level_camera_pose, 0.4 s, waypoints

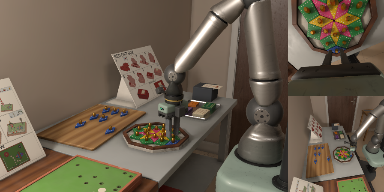R 111 470 1117, 0 100 1, 78 0 63, 26. Camera 526, 0 28 96, 100 -1 0
R528618529500600501578500563026

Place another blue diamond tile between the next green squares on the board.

R493615547500600500561500579026
